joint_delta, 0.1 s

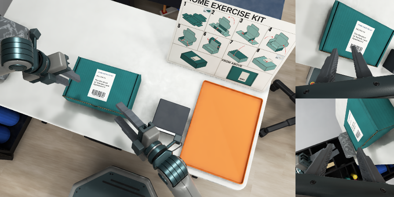R joints 10 21 -35 138 -142 57 -71, 462 57 910, 46 84 -28, -50 -2 -87, 60. L joints 54 53 -45 127 78 -99 96, 514 253 921, 15 -20 -97, 53 -81 25, 33. Torso joints 672. Base. Camera 317 -93 1767, 25 9 -96, 33 -94 0

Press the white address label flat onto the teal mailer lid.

R501501501500501500500500 L506542526491540502464527 B500500500
